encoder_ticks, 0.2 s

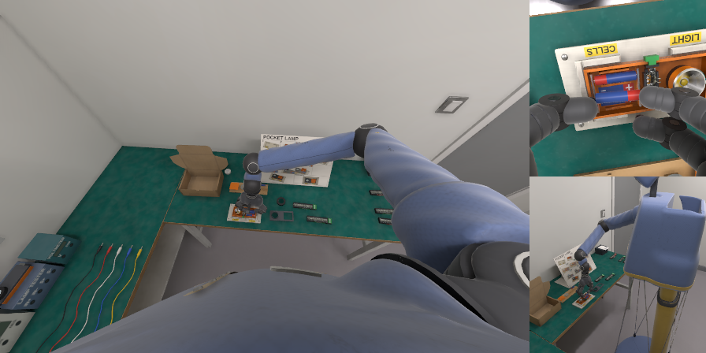R joints 64 22 -102 107 -70 -29 102, 534 30 38, 1 8 -100, 35 93 8, 35, tips 0 -30 159, 15 29 160, -15 26 159. Torso joints 889. Base. Head -5 55. Camera 129 -10 934, 57 -5 -82, -9 -100 0
2780,2302,882,3271,1249,1713,3209,35,0,-30,159,15,29,160,-15,26,159,889,0,0,2048,1992,2674

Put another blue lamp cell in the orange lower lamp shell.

2774,2301,881,3263,1256,1709,3203,20,0,-27,158,15,25,159,-15,25,159,889,0,0,2048,1991,2674
